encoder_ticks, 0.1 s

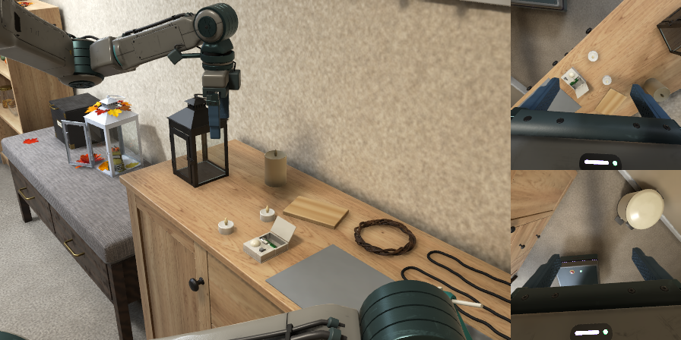R joints 45 0 64 0 -110 0, 724 -239 990, 0 0 -100, 0 -100 0, 110. L joints 10 59 110 64 -109 18, 460 505 1070, 0 0 -100, 0 100 0, 110. Torso joints 873. Camera 642 -521 1472, -9 89 -45, 99 10 -1
2562,2048,2782,2048,802,2048,110,2160,2722,3296,2774,805,2251,110,873

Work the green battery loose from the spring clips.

2561,2049,2779,2048,805,2048,110,2158,2719,3295,2770,806,2250,110,898
